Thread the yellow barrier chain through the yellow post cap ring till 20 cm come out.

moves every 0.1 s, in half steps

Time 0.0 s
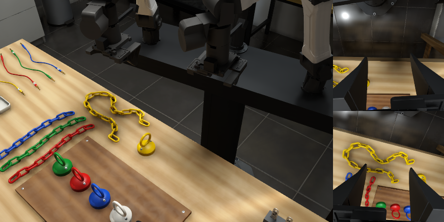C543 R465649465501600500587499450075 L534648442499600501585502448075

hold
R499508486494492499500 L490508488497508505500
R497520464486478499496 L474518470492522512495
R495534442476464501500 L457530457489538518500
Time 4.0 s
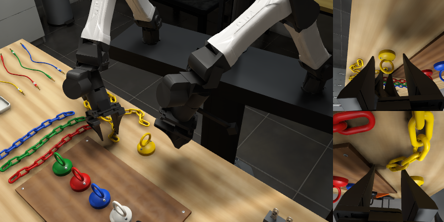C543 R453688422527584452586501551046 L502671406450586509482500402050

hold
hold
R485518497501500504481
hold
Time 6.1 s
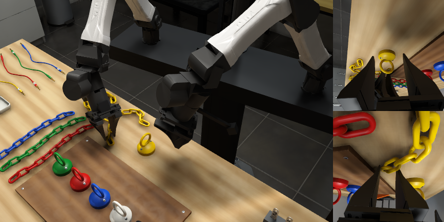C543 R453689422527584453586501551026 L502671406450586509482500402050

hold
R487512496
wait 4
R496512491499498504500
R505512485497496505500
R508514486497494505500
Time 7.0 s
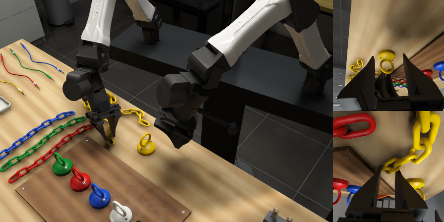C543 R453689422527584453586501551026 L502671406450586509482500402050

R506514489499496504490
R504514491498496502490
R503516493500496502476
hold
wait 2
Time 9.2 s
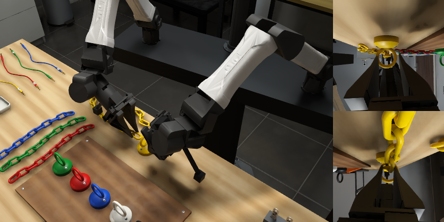C543 R474683419564560451567488573020 L484678410433551554439503421036

hold
hold
R506484487489496508500 L483518495488502502500
R510484476484494513500 L478528494479500498500
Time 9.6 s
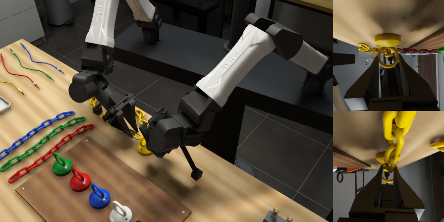C543 R474682418564560451567488573020 L484678411433551554438502422036

R519484470483492515500 L473532499475500497500
R524484467481490518500 L471534508473500497494
R527484469481490518500 L470528516480504500500
R525484471483492517500 L475524519
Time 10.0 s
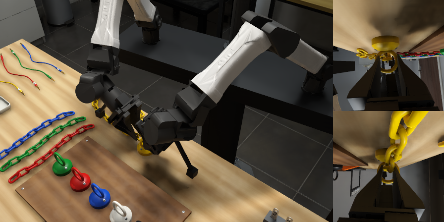C543 R478682415563560451564495576020 L480679413434556550437496422030

R524484475485492515500 L484520513490504500500
R523484481488492512500 L491520504
R518484486
hold
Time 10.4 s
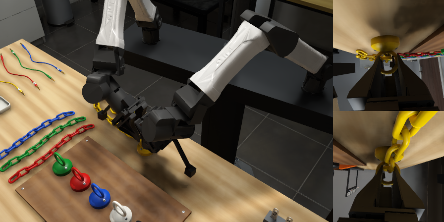C543 R480683413561562451563499578020 L480679413434557549437494422030

hold
hold
R513482492491496506500 L493518507496504501500
R515480491491494506500 L494518511498504500500
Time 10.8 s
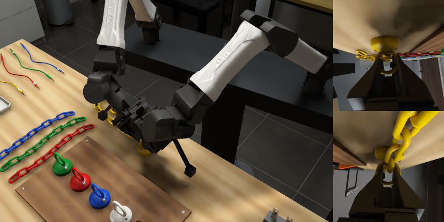C543 R480683413561562451563500578020 L480680413434557549437494422030

R515480491
hold
hold
L494518511498504500470
hold
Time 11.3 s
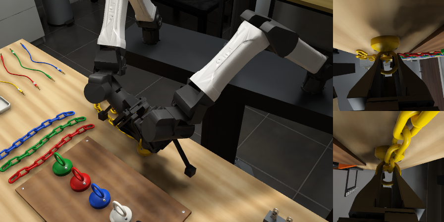C543 R480683413561562450563501578020 L480680414434557549437495422026

hold
hold
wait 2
R518480497494494499510
R516480501495494497505 L491516508498504502500
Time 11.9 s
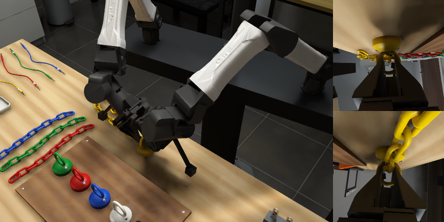C543 R481683413561563451562501578027 L480680414435557550437495422019

R505480513502498489500 L501514506502502500500
R494480534510502480500 L514514501509502496500
R481482550516504475500 L538518497517500491500
R471480564520504476508 L563522490519496482500
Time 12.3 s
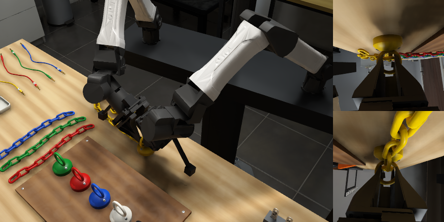C543 R480682414562561451563497578025 L480679414435556551437496423019

R461472574524504487500 L583514464507496474500
R457460583525502503517 L602506438494494467500
R465434594527498513500 L616502425478498457500
R469408597527494523525 L623496418464500452500
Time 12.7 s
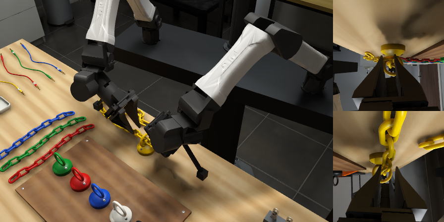C543 R474681424564564457565485574031 L490682409439562550439504421019

R466378580514494530500 L619484408454504452500
R463364554500496531500 L614472403448506453500
R467384531493496526500 L611462398447506455500
L608454390447506457500
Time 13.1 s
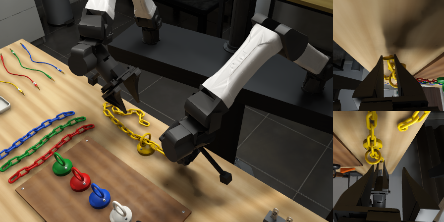C543 R471665432557572460565490575050 L505684398456581539440505420019

R481454506 L603454389448506459500
L600460392448506461500
L596474407455506464500
L589486422462504469500
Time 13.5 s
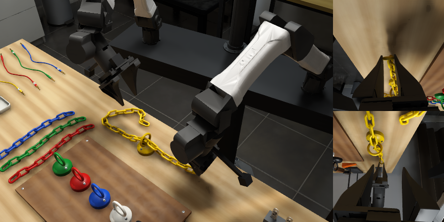C543 R470661433555573459565493576050 L516682387470592525440502420019

L573492446475502476500
L559498467487502484500
L539494482
L524490489
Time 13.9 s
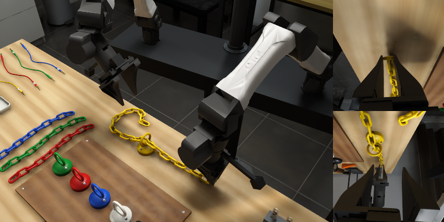C543 R470661433555573460565492576050 L526684380481597515440501420019

hold
hold
hold
hold
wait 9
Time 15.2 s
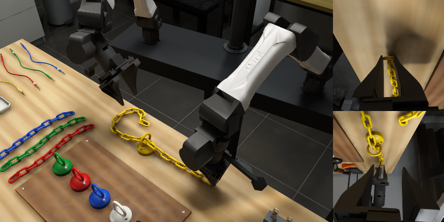C543 R469661433555573460565492576050 L526684380481597515439501421019

hold
hold
L514484497498500498525
L516482499
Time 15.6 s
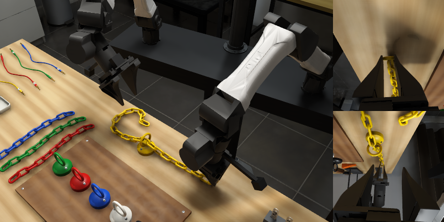C543 R469661433555573460565492576050 L526684380481597515439501421026

L516468499499500496500
L516448497
L525418503499502496500
L532388506500502498500
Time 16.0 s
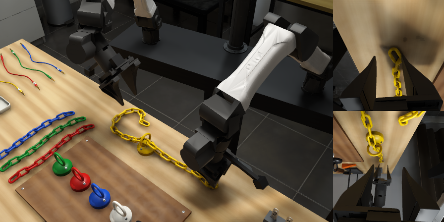C543 R469661433555573460565492576050 L528684381484597517439504421044

L527354501493502505500
L517336495486500513500
L508358490485500515500
R489488498
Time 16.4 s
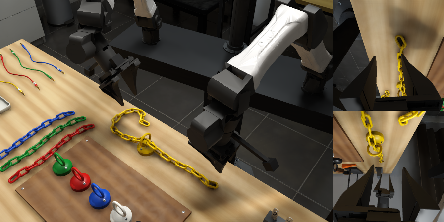C543 R469661433555573460565492576050 L531667382482597515439501421044

L505442493
hold
hold
hold
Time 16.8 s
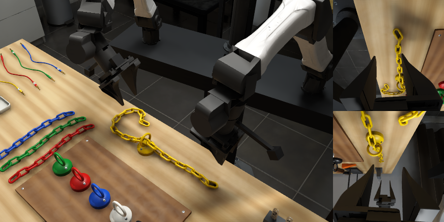C543 R469661433555573460565493576050 L531662382479597513439498421044

hold
hold
hold
hold
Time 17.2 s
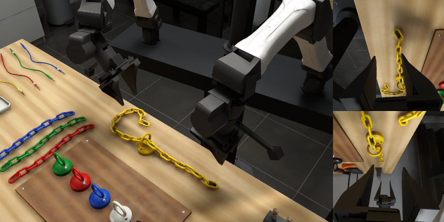C543 R469661433555573460565493576050 L531662383480597513439498421044

hold
hold
hold
hold
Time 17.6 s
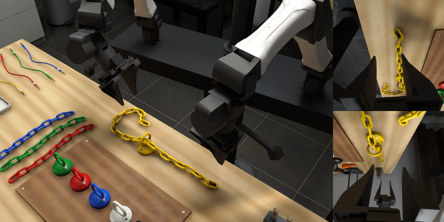C543 R469661433555573460565493576050 L531662383480597513439498421044

done
